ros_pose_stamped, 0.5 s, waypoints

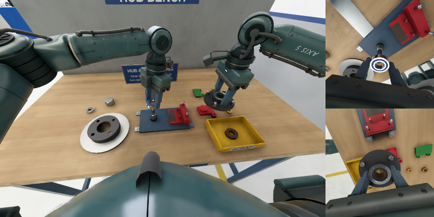R 406 -251 147, 1 0 -100, 100 1 1, 54. L 428 4 121, -11 15 -98, -80 -60 0, 47. Base. Head -5 46. Camera 110 -7 411, 69 -6 -72, -9 -100 0
right_pose: {position: {x: 0.4060, y: -0.2514, z: 0.1469}, orientation: {x: 0.704, y: 0.710, z: 0.004, w: 0.002}}
right_gripper: {position: 0.0542}
left_pose: {position: {x: 0.4277, y: 0.0044, z: 0.1210}, orientation: {x: -0.890, y: 0.446, z: 0.083, w: 0.040}}
left_gripper: {position: 0.0469}
base: {forward: 0.0000, left: 0.0000, turn_left: 0.000}
head: {pan: -0.089, tilt: 0.803}

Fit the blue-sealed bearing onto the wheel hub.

right_pose: {position: {x: 0.4056, y: -0.2513, z: 0.1491}, orientation: {x: 0.704, y: 0.710, z: 0.004, w: 0.002}}
right_gripper: {position: 0.0441}
left_pose: {position: {x: 0.4288, y: 0.0050, z: 0.0914}, orientation: {x: -0.889, y: 0.448, z: 0.081, w: 0.041}}
left_gripper: {position: 0.0360}
base: {forward: 0.0000, left: -0.0002, turn_left: 0.000}
